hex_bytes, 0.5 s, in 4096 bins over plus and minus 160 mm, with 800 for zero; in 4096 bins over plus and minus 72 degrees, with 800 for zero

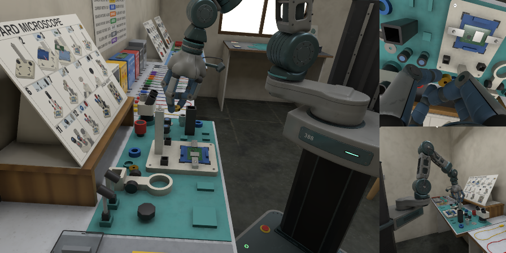R -16 283 734, -18 98 1, -54 -9 -84, 22, tips 0 -14 157, -17 0 129, 0 26 162, -27 0 158. Base. Camera 1215, 3 43 90, 100 -7 0

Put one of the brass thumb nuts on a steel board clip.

AF8665AD17BF7E880AF52800800800800800800800800800800800800800800800
